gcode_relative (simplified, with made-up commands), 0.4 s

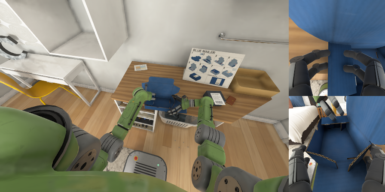R 556 -117 33, 1 91 -41, 100 -2 -3, 126, tips 18 -84 141, 18 85 140, -18 84 141, -18 -84 141. L 576 70 64, 60 -8 -80, 1 -99 11, 30, tips 18 23 131, 18 -23 131, -18 -28 131, -18 23 123. Base. Camera 94 -35 726, 57 17 -80, 24 -97 -3

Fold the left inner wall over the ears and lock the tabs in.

T1 G91 G1 X-0.1 Y0.3 Z0.1 A0.0 B0.0 C0.0 S125.7
T2 G91 G1 X0.0 Y-0.3 Z3.1 A-0.5 B-0.1 C-0.1 S29.5
T2 M100 (middle) 0.0 2.7 0.1
T2 M100 (ring) 0.0 0.3 5.2
